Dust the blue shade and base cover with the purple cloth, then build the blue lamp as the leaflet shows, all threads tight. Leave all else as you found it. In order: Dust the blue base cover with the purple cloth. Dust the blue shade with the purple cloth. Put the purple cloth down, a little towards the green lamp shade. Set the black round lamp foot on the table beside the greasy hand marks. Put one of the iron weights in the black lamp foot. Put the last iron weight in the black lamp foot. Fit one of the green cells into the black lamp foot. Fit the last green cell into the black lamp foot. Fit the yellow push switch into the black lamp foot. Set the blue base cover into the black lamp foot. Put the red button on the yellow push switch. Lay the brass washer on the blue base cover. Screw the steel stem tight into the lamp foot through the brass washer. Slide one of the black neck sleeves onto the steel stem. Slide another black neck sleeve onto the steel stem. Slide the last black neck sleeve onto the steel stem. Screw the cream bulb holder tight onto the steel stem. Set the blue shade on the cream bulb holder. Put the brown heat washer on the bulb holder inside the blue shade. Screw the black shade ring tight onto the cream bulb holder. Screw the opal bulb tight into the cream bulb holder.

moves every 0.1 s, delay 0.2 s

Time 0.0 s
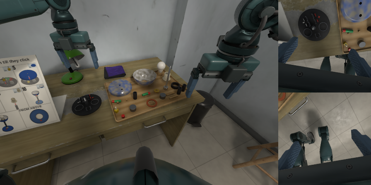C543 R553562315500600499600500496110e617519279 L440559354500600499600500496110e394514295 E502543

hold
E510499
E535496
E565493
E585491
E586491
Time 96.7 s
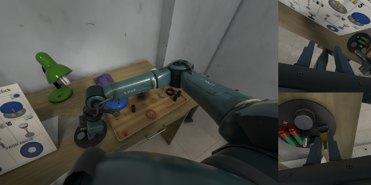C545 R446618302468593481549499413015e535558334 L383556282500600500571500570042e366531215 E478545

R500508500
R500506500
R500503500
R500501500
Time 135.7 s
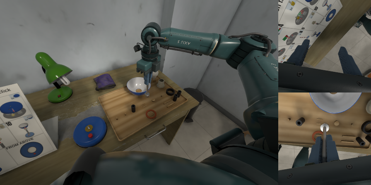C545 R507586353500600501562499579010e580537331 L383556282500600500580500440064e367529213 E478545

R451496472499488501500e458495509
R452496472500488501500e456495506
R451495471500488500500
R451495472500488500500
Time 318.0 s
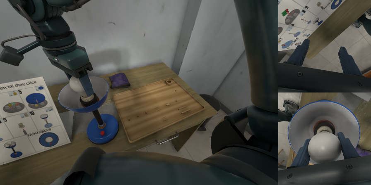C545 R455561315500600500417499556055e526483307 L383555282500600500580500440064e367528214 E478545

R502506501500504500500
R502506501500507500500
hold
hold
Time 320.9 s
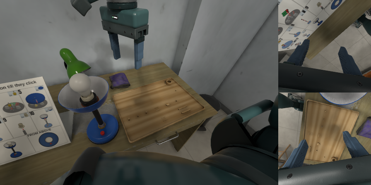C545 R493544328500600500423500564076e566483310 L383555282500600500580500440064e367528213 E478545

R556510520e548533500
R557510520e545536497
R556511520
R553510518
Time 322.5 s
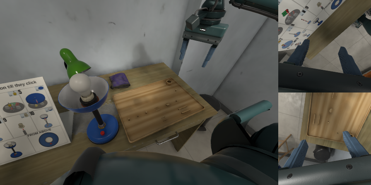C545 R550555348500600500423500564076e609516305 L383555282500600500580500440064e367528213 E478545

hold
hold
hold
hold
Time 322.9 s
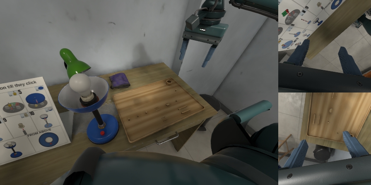C545 R550555348500600500423500564076e609516305 L383555282500600500580500440064e367528213 E478545

hold
hold
hold
hold
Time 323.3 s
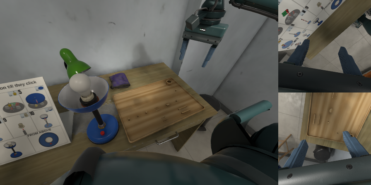C545 R550555348500600500423500564076e609516305 L383555282500600500580500440064e367528213 E478545

done
